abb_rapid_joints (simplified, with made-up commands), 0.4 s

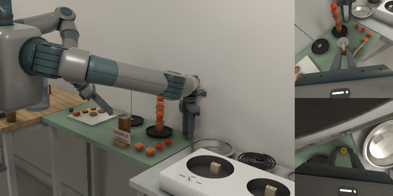R joints 72 41 -86 66 -100 77 -125, 715 -392 21, 0 0 -100, -50 -87 0, 46. L joints 101 2 -126 132 26 -66 114, 474 -113 138, 51 -44 -74, -65 -76 0, 19. Torso joints 809. Camera -659 -1256 746, 73 60 -32, 64 -77 2
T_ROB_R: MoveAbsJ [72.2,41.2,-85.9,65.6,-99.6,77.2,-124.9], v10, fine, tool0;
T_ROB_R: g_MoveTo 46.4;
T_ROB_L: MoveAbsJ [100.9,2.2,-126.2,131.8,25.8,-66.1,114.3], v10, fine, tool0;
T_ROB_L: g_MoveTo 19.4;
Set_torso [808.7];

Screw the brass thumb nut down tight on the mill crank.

T_ROB_R: MoveAbsJ [71.9,41.1,-86.0,65.4,-99.7,76.9,-125.0], v10, fine, tool0;
T_ROB_L: g_MoveTo 0.0;
